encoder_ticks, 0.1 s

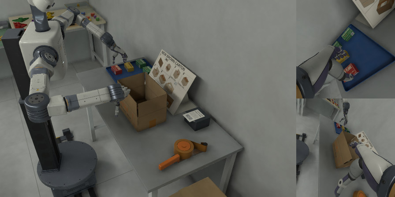R joints 42 86 -44 104 130 -68 -70, 430 -351 283, 3 17 -98, 21 96 17, 96, tips 15 -36 106, 21 130 107, 4 131 108, -13 130 104, -31 125 83. L joints 71 81 -97 118 42 -57 67, 458 399 129, -12 5 -99, -97 -22 11, 72, tips 15 -3 125, 21 -90 125, 4 -90 125, -13 -91 122, -27 -89 109. Torso joints 743. Base. Camera 428 -1485 1154, 11 80 -59, 99 -13 0
2526,3028,1546,3236,3530,1269,1252,96,15,-36,106,21,130,107,4,131,108,-13,130,104,-31,125,83,2853,2965,943,3390,2524,1400,2810,72,15,-3,125,21,-90,125,4,-90,125,-13,-91,122,-27,-89,109,743,0,0,2048

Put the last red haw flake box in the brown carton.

2526,3027,1546,3235,3529,1268,1253,96,15,-36,106,21,130,107,4,131,108,-13,130,104,-31,125,83,2810,3030,940,3326,2555,1500,2847,73,15,-3,125,21,-91,125,4,-90,125,-13,-91,122,-28,-93,108,743,0,0,2048
